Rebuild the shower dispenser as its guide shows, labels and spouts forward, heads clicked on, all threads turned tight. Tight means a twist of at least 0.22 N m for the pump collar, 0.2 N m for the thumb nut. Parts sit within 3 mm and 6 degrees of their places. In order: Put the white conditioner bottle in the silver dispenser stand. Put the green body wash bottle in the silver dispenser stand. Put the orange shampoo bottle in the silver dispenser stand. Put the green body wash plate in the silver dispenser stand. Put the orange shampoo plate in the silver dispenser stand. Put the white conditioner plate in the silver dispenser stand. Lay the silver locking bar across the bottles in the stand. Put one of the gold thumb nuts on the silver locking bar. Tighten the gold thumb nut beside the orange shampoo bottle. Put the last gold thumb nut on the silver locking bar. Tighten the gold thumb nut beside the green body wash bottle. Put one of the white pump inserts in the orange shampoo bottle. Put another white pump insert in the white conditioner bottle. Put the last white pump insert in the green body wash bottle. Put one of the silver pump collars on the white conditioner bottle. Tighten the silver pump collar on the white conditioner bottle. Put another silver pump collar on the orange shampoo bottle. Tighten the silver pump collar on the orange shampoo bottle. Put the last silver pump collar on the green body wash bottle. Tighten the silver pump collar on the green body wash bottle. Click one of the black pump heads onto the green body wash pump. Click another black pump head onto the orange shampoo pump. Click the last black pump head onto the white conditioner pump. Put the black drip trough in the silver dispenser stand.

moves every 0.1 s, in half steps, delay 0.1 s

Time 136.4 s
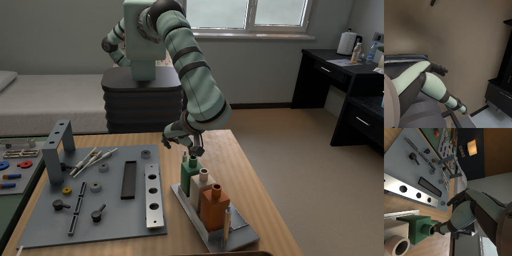C528 R496600403518591538409500542036t513506605i513573605m505536563e485522435 L479665630590510458498404473081t513510603i518411604m503410605e388586642

hold
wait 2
R504496502
hold
hold
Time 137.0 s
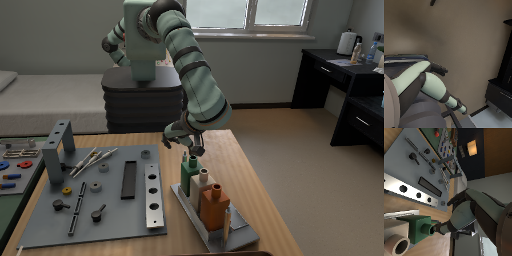C528 R497600403517591538409500541036t513506605i513573605m505536563e486522435 L479665630590510458498404473081t513510603i518411604m503410605e388586642

R502498503
hold
R499496503500502500500
R493496504498516501500
R486496508495530503500
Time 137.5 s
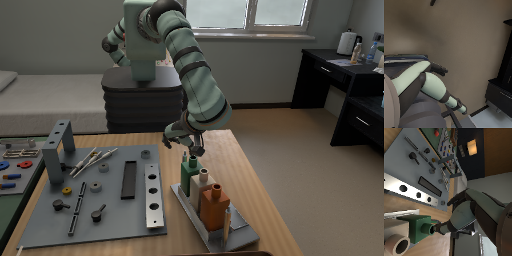C528 R496600403519591537411500546036t513506605i513573605m505536563e485522435 L479665630590510458498404473081t513510603i518411604m503410605e388586642

R480496510495536503500
R480496510495538503500
R482496509496538505500
R483496511496536505500
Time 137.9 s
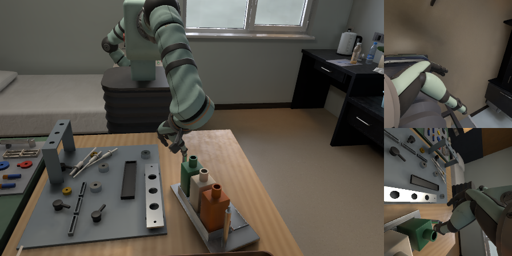C528 R492600404525593527428500569036t513506605i513573605m505536563e481519435 L479665630590510458498404473081t513510603i518411604m503410605e388586642

R483496511496536505500
R483496511496538505500
R482496509496538505500
R482496509497536507500
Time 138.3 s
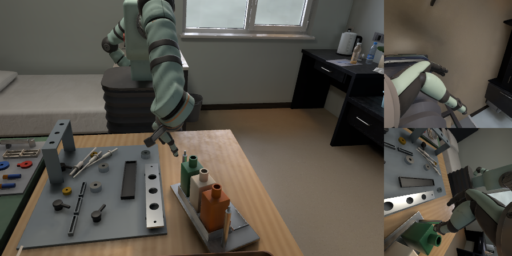C528 R488600406528595516450500587036t513506605i513573605m505536563e478515436 L479665630590510458498404473081t513510603i518411604m503410605e388586642

R485496510497536507500
R485498510497536507500
R485498510499536506500e482488504
R485500510499536506500
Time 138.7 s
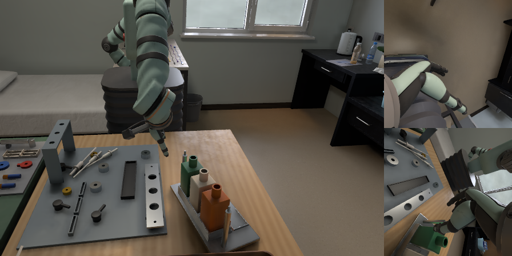C528 R484601407527596507476500597036t513506605i513573605m505536563e475512437 L479665630590510458498404473081t513510603i518411604m503410605e388586642

R488504507499536506500
R491508508500536507500
R494514506500538507500
R497518507500538507500e512506497
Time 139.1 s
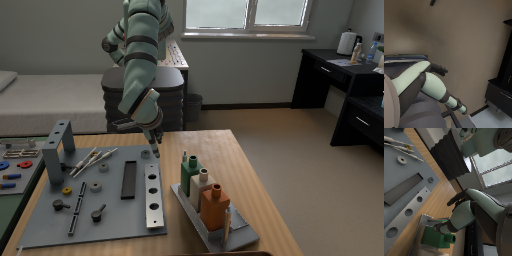C528 R481603408523597499504500600036t513506605i513573605m505536563e473511437 L479665630590510458498404473081t513510603i518411604m503410605e388586642

R499522506501536506500
R499524506501536506500
R499522503501536506500
R498522504501536506500
